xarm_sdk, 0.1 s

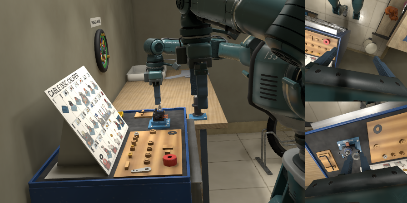R 416 -382 110, 0 0 -100, 7 100 0, 23. L 326 183 263, 0 0 -100, 0 100 0, 110. Base. Camera 419 953 466, 1 -97 -26, -100 1 -8
right.set_servo_cartesian([416.2, -381.8, 110.5, 179.8, 0.1, 175.7])
right.set_gripper_position(177)
left.set_servo_cartesian([325.7, 183.2, 263.3, -180.0, 0.1, -180.0])
left.set_gripper_position(850)
base.move(0.0, 0.0, 0.0)

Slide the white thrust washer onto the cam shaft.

right.set_servo_cartesian([411.9, -407.5, 105.0, 180.1, 0.1, 175.7])
right.set_gripper_position(3)
left.set_servo_cartesian([325.9, 183.6, 263.4, -180.0, 0.1, -180.0])
